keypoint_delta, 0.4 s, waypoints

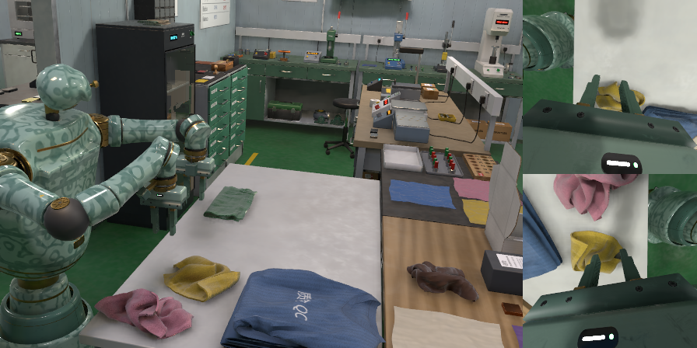R -227 607 1226, 0 100 1, -98 0 20, 36. L -178 609 1477, -1 100 -1, 98 1 -20, 36. Base. Camera 1599, 2 34 94, 100 -5 0

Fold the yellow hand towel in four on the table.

R500500501499500500499500500 L499500501501499500501499500 B500464500
